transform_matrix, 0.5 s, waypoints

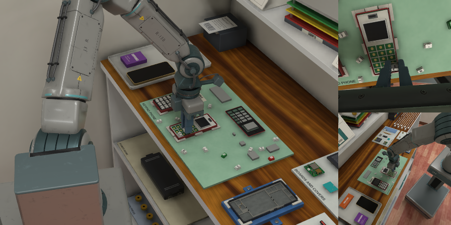R 356 -337 47, 0 0 -100, -98 -20 0, 13. Base. Camera -818 -54 1094, 76 -15 -64, -19 -98 0
matrix: 0.199 -0.980 0.000 0.356 -0.980 -0.199 0.004 -0.337 -0.004 0.000 -1.000 0.047; gripper: 0.013
base: 0.000 0.000 0.000

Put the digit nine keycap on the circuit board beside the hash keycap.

matrix: 0.280 -0.960 -0.001 0.360 -0.960 -0.280 0.000 -0.333 0.000 0.001 -1.000 0.043; gripper: 0.011
base: 0.000 0.000 -0.001
